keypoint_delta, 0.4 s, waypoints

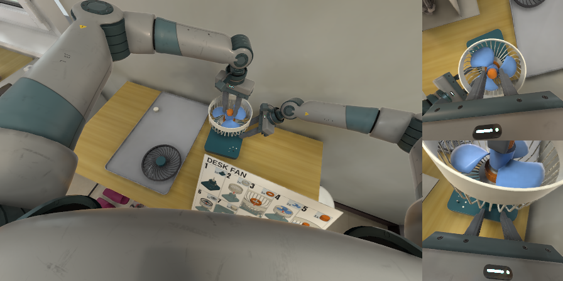R 154 686 441, -58 80 12, 20 0 98, 46. L 79 543 452, 0 100 0, -87 0 49, 38. Base. Head 6 60. Camera 1511, 0 87 49, 100 0 0

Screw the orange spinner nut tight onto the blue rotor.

R497512500502502495503502503 L500501501501500441499500559
